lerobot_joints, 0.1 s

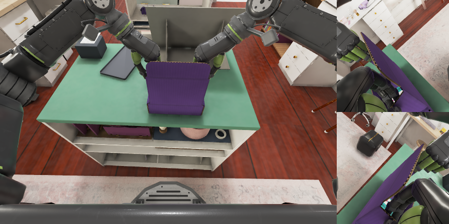R joints 94 43 -83 91 121 -75 -47, 461 -118 899, -5 0 -100, -7 100 0, 0, tips 15 37 124, 24 51 125, 6 51 124, -10 43 56, -22 42 51. L joints 82 31 -64 85 110 -87 -45, 470 66 900, -5 0 -100, 19 98 0, 0, tips 14 -39 124, 23 -55 125, 6 -52 124, -10 -43 55, -22 -42 50. Torso joints 266. Base. Head 0 55. Camera 95 0 1229, 57 0 -82, 0 -100 0
{"right_j1.pos": 93.6, "right_j2.pos": 43.4, "right_j3.pos": -83.3, "right_j4.pos": 91.3, "right_j5.pos": 121.2, "right_j6.pos": -74.9, "right_j7.pos": -46.7, "right_grip.pos": 0, "right_thumb_x.pos": 14.6, "right_thumb_y.pos": 36.7, "right_thumb_z.pos": 124.2, "right_index_x.pos": 24.0, "right_index_y.pos": 50.9, "right_index_z.pos": 124.8, "right_middle_x.pos": 6.0, "right_middle_y.pos": 50.9, "right_middle_z.pos": 123.7, "right_ring_x.pos": -10.1, "right_ring_y.pos": 43.5, "right_ring_z.pos": 55.7, "right_little_x.pos": -22.2, "right_little_y.pos": 41.6, "right_little_z.pos": 50.6, "left_j1.pos": 81.6, "left_j2.pos": 30.7, "left_j3.pos": -64.4, "left_j4.pos": 84.6, "left_j5.pos": 109.6, "left_j6.pos": -86.5, "left_j7.pos": -45.1, "left_grip.pos": 0, "left_thumb_x.pos": 14.3, "left_thumb_y.pos": -38.6, "left_thumb_z.pos": 124.1, "left_index_x.pos": 23.4, "left_index_y.pos": -54.6, "left_index_z.pos": 125.0, "left_middle_x.pos": 6.1, "left_middle_y.pos": -51.7, "left_middle_z.pos": 123.8, "left_ring_x.pos": -10.2, "left_ring_y.pos": -42.9, "left_ring_z.pos": 55.5, "left_little_x.pos": -22.0, "left_little_y.pos": -41.9, "left_little_z.pos": 50.3, "t1.pos": 265.9, "forward.pos": 0.0, "left.pos": 0.0, "turn_left.pos": 0.0, "pan.pos": 0.0, "tilt.pos": 55.0}

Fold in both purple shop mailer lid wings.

{"right_j1.pos": 93.5, "right_j2.pos": 42.8, "right_j3.pos": -83.4, "right_j4.pos": 91.0, "right_j5.pos": 121.0, "right_j6.pos": -74.4, "right_j7.pos": -45.6, "right_grip.pos": 3, "right_thumb_x.pos": 14.6, "right_thumb_y.pos": 34.1, "right_thumb_z.pos": 124.3, "right_index_x.pos": 24.0, "right_index_y.pos": 54.3, "right_index_z.pos": 124.8, "right_middle_x.pos": 6.0, "right_middle_y.pos": 54.4, "right_middle_z.pos": 123.7, "right_ring_x.pos": -10.2, "right_ring_y.pos": 43.7, "right_ring_z.pos": 55.5, "right_little_x.pos": -21.5, "right_little_y.pos": 41.8, "right_little_z.pos": 51.4, "left_j1.pos": 81.6, "left_j2.pos": 29.5, "left_j3.pos": -64.7, "left_j4.pos": 83.7, "left_j5.pos": 109.6, "left_j6.pos": -86.3, "left_j7.pos": -43.9, "left_grip.pos": 4, "left_thumb_x.pos": 14.3, "left_thumb_y.pos": -36.0, "left_thumb_z.pos": 124.2, "left_index_x.pos": 23.4, "left_index_y.pos": -59.1, "left_index_z.pos": 125.0, "left_middle_x.pos": 6.0, "left_middle_y.pos": -54.6, "left_middle_z.pos": 123.8, "left_ring_x.pos": -10.3, "left_ring_y.pos": -43.1, "left_ring_z.pos": 55.1, "left_little_x.pos": -21.6, "left_little_y.pos": -41.9, "left_little_z.pos": 50.4, "t1.pos": 265.9, "forward.pos": 0.0, "left.pos": -0.1, "turn_left.pos": 0.0, "pan.pos": 0.2, "tilt.pos": 55.0}
